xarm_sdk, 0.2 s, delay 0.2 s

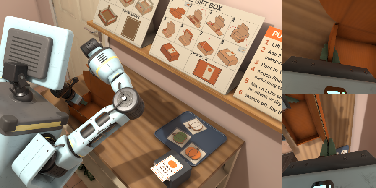R 513 -68 1117, 40 2 -92, 92 2 40, 2. L 460 116 885, 58 1 -81, 2 -100 0, 9. Base. Camera -116 -842 1815, 58 52 -63, 67 -74 0
right.set_servo_cartesian([512.7, -68.5, 1116.6, 156.4, -0.5, 91.2])
right.set_gripper_position(18)
left.set_servo_cartesian([460.4, 116.5, 884.9, 179.9, -35.8, 0.9])
left.set_gripper_position(73)
base.move(0.0, 0.0, 0.0)

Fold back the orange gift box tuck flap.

right.set_servo_cartesian([514.5, -69.4, 1113.7, 147.7, -0.3, 90.8])
right.set_gripper_position(4)
left.set_servo_cartesian([463.2, 117.3, 875.8, 180.1, -37.1, 0.8])
left.set_gripper_position(64)
base.move(0.0, -0.2, 0.0)
